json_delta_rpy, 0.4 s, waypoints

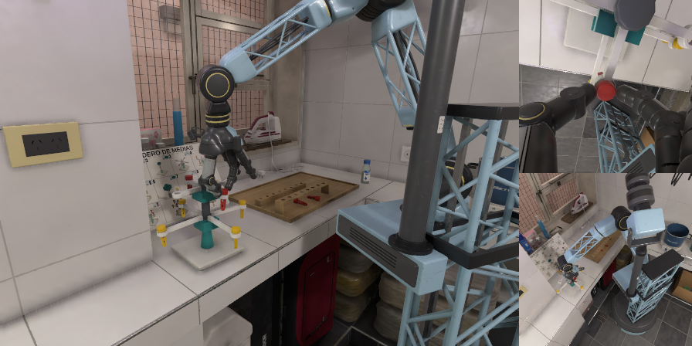R 271 545 241, 13 -8 -99, 59 -79 14, 23, tips 0 -23 175, 30 107 171, 0 23 178, -30 106 171. Base. Camera -502 727 503, 90 -34 -27, -35 -94 1

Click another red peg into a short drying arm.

{"arm": {"position": {"x": 20.9, "y": -27.0, "z": 37.8}, "rotation": {"roll": 0.7, "pitch": -1.1, "yaw": -1.1}, "grip": 0.22, "thumb": {"thumb_x": 0.0, "thumb_y": -7.4, "thumb_z": 0.5}, "index": {"index_x": 0.0, "index_y": 15.2, "index_z": -11.4}, "middle": {"middle_x": 0.0, "middle_y": 5.1, "middle_z": 0.0}, "ring": {"ring_x": 0.0, "ring_y": 11.4, "ring_z": -8.6}}, "base": {"forward": 0.0, "left": 0.1, "turn_left": 0.0}}
